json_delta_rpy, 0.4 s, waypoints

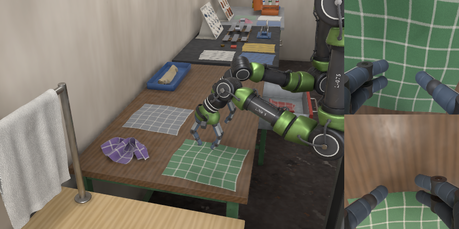R 416 -114 938, 0 0 -100, -99 10 0, 34, tips 0 -26 146, 12 25 147, -12 25 147. L 435 99 937, 0 -1 -100, 100 -6 0, 34, tips 0 26 145, 12 -25 147, -12 -25 147. Base. Camera 237 1141 1585, 27 -85 -45, -96 -29 -3

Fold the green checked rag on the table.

{"right": {"position": {"x": 0.0, "y": 0.1, "z": 0.0}, "rotation": {"roll": 0.1, "pitch": 0.0, "yaw": 0.0}, "thumb": {"thumb_x": 0.0, "thumb_y": -0.4, "thumb_z": 0.0}, "index": {"index_x": 0.0, "index_y": -0.4, "index_z": -0.1}, "middle": {"middle_x": 0.0, "middle_y": 0.1, "middle_z": -0.1}}, "left": {"position": {"x": 0.1, "y": -0.1, "z": 0.3}, "rotation": {"roll": 0.1, "pitch": 0.0, "yaw": 0.1}, "thumb": {"thumb_x": 0.0, "thumb_y": 0.3, "thumb_z": -0.1}, "index": {"index_x": 0.0, "index_y": -0.5, "index_z": -0.1}, "middle": {"middle_x": 0.0, "middle_y": 0.0, "middle_z": -0.1}}, "base": {"forward": 0.1, "left": 70.2, "turn_left": -0.2}}
